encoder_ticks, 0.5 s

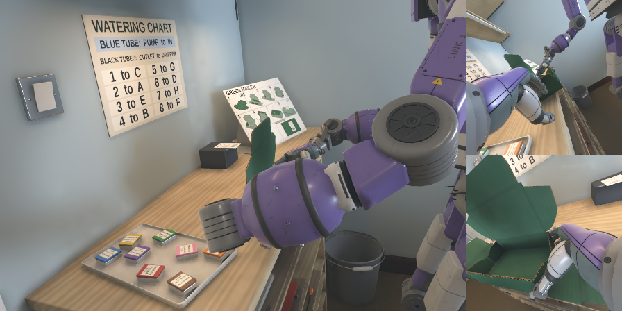R joints 5 13 -6 89 70 -46 -2, 403 -66 853, -2 83 -56, 100 2 0, 96, tips 12 -18 119, 22 117 116, 5 117 120, -12 114 118. L joints 32 42 -26 53 117 -88 -110, 377 269 872, 2 -50 -87, -3 87 -50, 48, tips 15 -16 125, 23 -77 125, 6 -82 126, -10 -40 66. Torso joints 538. Base. Camera 173 869 1241, 39 -87 -30, -92 -37 -11
2102,2195,1980,3063,2840,1519,2027,96,12,-18,119,22,117,116,5,117,120,-12,114,118,2407,2531,1750,2650,3380,1043,791,48,15,-16,125,23,-77,125,6,-82,126,-10,-40,66,538,0,0,2048

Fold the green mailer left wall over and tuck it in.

2088,2200,1967,3074,2831,1555,2048,96,11,-4,123,22,111,119,4,108,122,-12,113,119,2462,2507,1730,2614,3360,1018,798,47,15,-16,125,23,-77,125,6,-78,126,-10,-40,66,539,0,0,2048
